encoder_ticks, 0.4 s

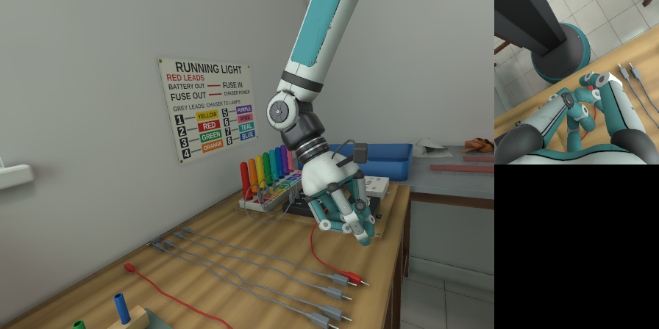R joints -8 35 117 15 59 -6, 384 104 83, -52 14 -85, 86 10 -51, 20, tips 0 29 98, 19 -6 146, 11 -8 118, 0 -11 116, -20 -6 147. Torso joints 659. Base. Camera 308 489 319, 59 -77 -24, -80 -58 -13
1952,2441,3384,2214,2718,1980,20,0,29,98,19,-6,146,11,-8,118,0,-11,116,-20,-6,147,659,0,0,2048

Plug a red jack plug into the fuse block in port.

1923,2569,3305,2242,2739,2168,20,0,28,100,20,-6,147,6,-9,116,9,-12,104,-19,-6,147,660,0,0,2048
